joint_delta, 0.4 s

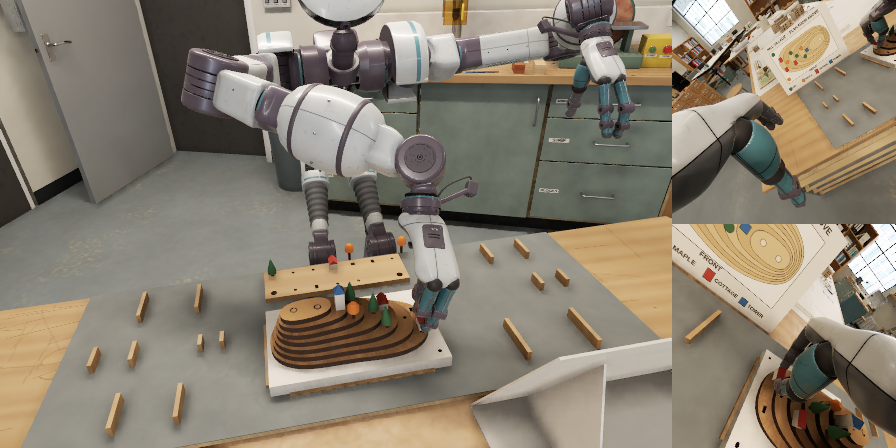R joints 139 17 -112 78 -113 68 -112, 940 -9 861, -1 -18 -98, 100 -5 0, 9, tips 21 38 153, 23 77 155, 9 56 78. L joints 75 93 -17 122 84 -76 32, 605 474 1041, 0 0 -100, -100 0 0, 119, tips 21 14 152, 30 -130 154, 6 -130 154. Torso joints 282. Base. Camera 1500 -213 1393, -85 10 -51, 15 99 -6

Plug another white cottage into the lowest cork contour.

R496499498500495497504491t501508498i501492498m500500500 L500501500500500501500500 B500500500
